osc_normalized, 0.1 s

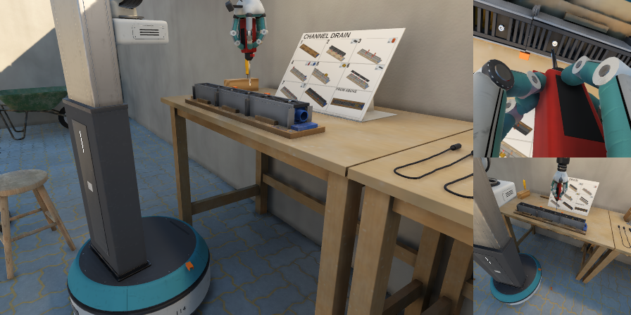R 317 -371 1100, 5 1 -100, 74 67 5, 40, tips 0 -21 144, 27 -9 145, 23 25 148, -12 26 145, -14 -13 141. Base. Camera -493 -1157 1100, 65 68 -34, 72 -69 -1

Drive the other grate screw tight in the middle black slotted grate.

[0.006, -0.011, -0.019, 0.024, 0.015, 0.000, 0.69, 0.000, 0.000, 0.000, 0.000, 0.000, 0.000, 0.000, 0.000, 0.000, 0.000, 0.000, 0.000, 0.000, 0.000, 0.000, 0.000, 0.000, 0.000]
